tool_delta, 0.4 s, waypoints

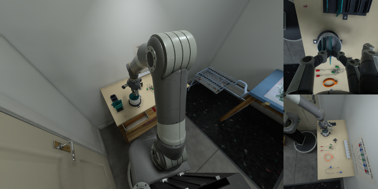R -68 639 548, -6 99 10, -51 -12 85, 0, tips 0 -10 175, 30 106 172, 0 9 177, -30 94 176. Camera 777, 0 77 64, 100 0 0

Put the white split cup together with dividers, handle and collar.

R500496526500500500501t500507497i500502499m500488495r500500500
